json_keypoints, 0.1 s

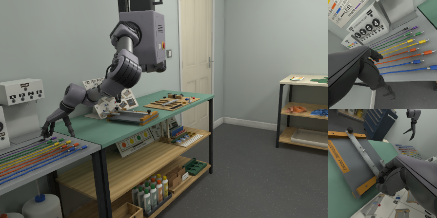R 316 -371 113, 0 1 -100, -17 99 0, 16, tips 16 31 124, 22 64 125, 5 61 125, -12 43 56, -28 40 50. L 320 390 133, 0 0 -100, -100 0 0, 96, tips 15 12 123, 26 -105 124, 5 -106 125, -16 -106 122, -40 -102 103. Base. Camera -374 1432 541, 19 -95 -26, -98 -18 -4
{"right": {"points": [315.9, -372.1, 233.2, 319.4, -389.3, 113.1, 313.4, -353.6, 113.3], "thumb": [15.8, 31.2, 123.7], "index": [22.0, 64.4, 125.5], "middle": [5.0, 60.6, 125.0], "ring": [-11.8, 42.6, 55.7], "little": [-27.8, 40.5, 50.5]}, "left": {"points": [320.1, 390.5, 253.2, 262.1, 390.5, 133.2, 378.1, 390.5, 133.2], "thumb": [15.0, 12.0, 123.1], "index": [25.9, -105.4, 124.4], "middle": [5.0, -106.2, 125.3], "ring": [-16.1, -106.3, 121.7], "little": [-39.7, -102.0, 103.2]}, "base": [0.0, 0.0, 0.000]}

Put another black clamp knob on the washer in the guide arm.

{"right": {"points": [316.0, -373.1, 233.6, 318.6, -383.0, 113.6, 315.0, -361.8, 113.7], "thumb": [18.0, 48.3, 117.8], "index": [21.0, 53.8, 122.2], "middle": [5.0, 53.5, 121.9], "ring": [-11.6, 42.6, 55.6], "little": [-27.6, 40.5, 50.4]}, "left": {"points": [320.5, 389.8, 253.4, 262.4, 389.7, 133.4, 378.4, 389.7, 133.4]}, "base": [3.6, 42.0, 0.041]}
